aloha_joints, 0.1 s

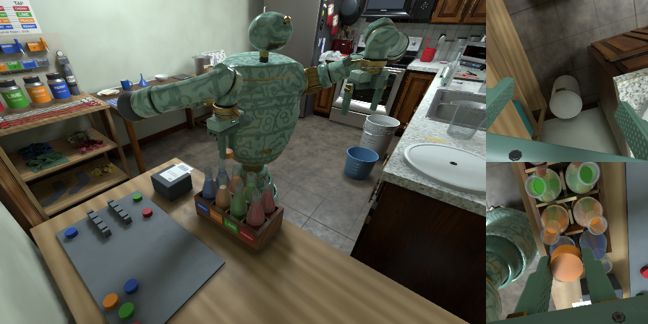R joints 106 58 -76 121 -125 133 -16, 404 -252 259, 0 -1 -100, 53 -85 1, 32. L joints 135 44 -97 106 163 -124 106, 427 199 349, 0 0 -100, 0 100 0, 110. Torso joints 295. Base. Camera 979 -406 615, -79 28 -55, 33 94 0
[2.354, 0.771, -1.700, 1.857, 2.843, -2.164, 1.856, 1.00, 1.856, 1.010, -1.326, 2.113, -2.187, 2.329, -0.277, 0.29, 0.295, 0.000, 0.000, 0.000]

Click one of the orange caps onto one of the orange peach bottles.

[2.354, 0.771, -1.700, 1.857, 2.843, -2.164, 1.857, 1.00, 1.840, 0.948, -1.312, 2.106, -2.185, 2.318, -0.215, 0.20, 0.295, 0.000, 0.000, 0.000]
